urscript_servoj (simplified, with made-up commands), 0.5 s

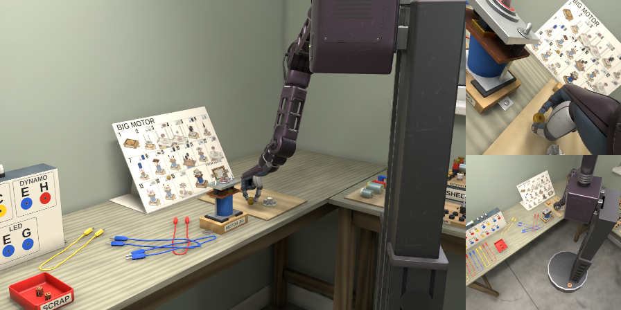R joints 32 60 -112 78 -30 -39 149, 302 -395 48, 0 0 -100, 93 -37 0, 7, tips 13 24 104, 14 52 105, 6 37 54, -8 33 50, -18 33 45. Torso joints 926. Base. Camera 84 1118 599, 17 -95 -26, -98 -18 0
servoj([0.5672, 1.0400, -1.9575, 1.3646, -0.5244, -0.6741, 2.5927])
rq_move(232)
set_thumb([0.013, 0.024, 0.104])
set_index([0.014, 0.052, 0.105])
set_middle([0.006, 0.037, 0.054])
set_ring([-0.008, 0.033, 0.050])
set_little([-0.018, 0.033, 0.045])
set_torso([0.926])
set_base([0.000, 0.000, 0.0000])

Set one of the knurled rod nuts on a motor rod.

servoj([0.7885, 1.2982, -1.9448, 1.8916, -0.2324, -0.8131, 2.1402])
rq_move(255)
set_thumb([0.014, 0.037, 0.100])
set_index([0.015, 0.040, 0.102])
set_middle([0.006, 0.038, 0.053])
set_ring([-0.008, 0.035, 0.048])
set_little([-0.018, 0.034, 0.043])
